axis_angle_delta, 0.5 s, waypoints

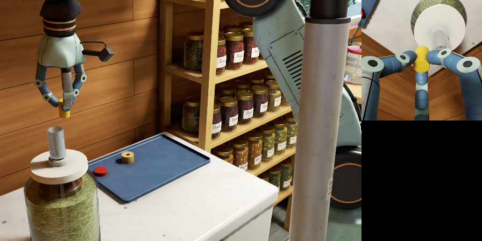R 468 301 1224, 10 -1 -99, -20 98 -4, 16, tips 0 -16 146, 14 8 146, -14 8 145. Base. Camera -279 697 1562, 64 -64 -42, -70 -72 3

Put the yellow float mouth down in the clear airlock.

position: -1.0 3.2 -0.3; rotation: 0.94 0.32 0.09 0.3; gripper: 0.1; thumb: 0.0 1.1 -0.5; index: -1.6 -0.9 -0.9; middle: 1.5 -0.8 -0.8
base: 0.0 0.0 0.0
